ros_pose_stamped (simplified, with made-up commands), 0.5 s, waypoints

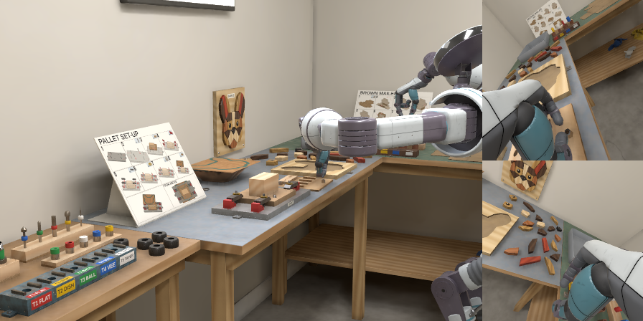R 569 -332 224, -1 0 -100, 100 -1 -1, 14, tips 22 34 153, 23 82 155, 8 55 93. L 596 291 31, 3 -3 -100, -44 90 -4, 5, tips 24 -40 133, 26 -76 135, 8 -54 93. Base. Camera -806 2355 555, 65 -74 -18, -75 -66 -1
right_pose: {position: {x: 0.5690, y: -0.3325, z: 0.2238}, orientation: {x: -0.709, y: -0.705, z: 0.002, w: 0.003}}
right_gripper: {position: 0.0137}
right_thumb: {thumb_x: 0.0217, thumb_y: 0.0342, thumb_z: 0.1531}
right_index: {index_x: 0.0229, index_y: 0.0817, index_z: 0.1546}
right_middle: {middle_x: 0.0083, middle_y: 0.0548, middle_z: 0.0929}
left_pose: {position: {x: 0.5959, y: 0.2909, z: 0.0315}, orientation: {x: -0.225, y: 0.974, z: -0.017, w: 0.010}}
left_gripper: {position: 0.0047}
left_thumb: {thumb_x: 0.0240, thumb_y: -0.0401, thumb_z: 0.1331}
left_index: {index_x: 0.0264, index_y: -0.0762, index_z: 0.1351}
left_middle: {middle_x: 0.0084, middle_y: -0.0543, middle_z: 0.0925}
base: {forward: 0.0000, left: 0.0000, turn_left: 0.000}

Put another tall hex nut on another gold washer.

right_pose: {position: {x: 0.5691, y: -0.3323, z: 0.2238}, orientation: {x: -0.709, y: -0.705, z: 0.002, w: 0.002}}
right_gripper: {position: 0.0140}
right_thumb: {thumb_x: 0.0219, thumb_y: 0.0342, thumb_z: 0.1531}
right_index: {index_x: 0.0228, index_y: 0.0816, index_z: 0.1545}
right_middle: {middle_x: 0.0083, middle_y: 0.0551, middle_z: 0.0923}
left_pose: {position: {x: 0.5887, y: 0.2869, z: 0.0146}, orientation: {x: -0.229, y: 0.973, z: -0.017, w: 0.010}}
left_thumb: {thumb_x: 0.0240, thumb_y: -0.0394, thumb_z: 0.1331}
left_index: {index_x: 0.0263, index_y: -0.0761, index_z: 0.1350}
left_middle: {middle_x: 0.0084, middle_y: -0.0543, middle_z: 0.0927}
base: {forward: 0.0000, left: 0.0001, turn_left: 0.000}
